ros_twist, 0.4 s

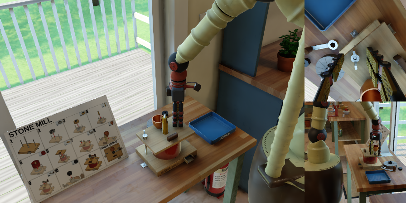R 397 375 148, 0 0 -100, -95 30 0, 54. Camera -508 666 892, 81 -16 -56, -23 -97 -5

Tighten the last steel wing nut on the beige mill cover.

twist: {linear: {x: -0.001, y: 0.000, z: 0.000}, angular: {x: -0.01, y: 0.01, z: 0.01}}
gripper: {position: 0.012}
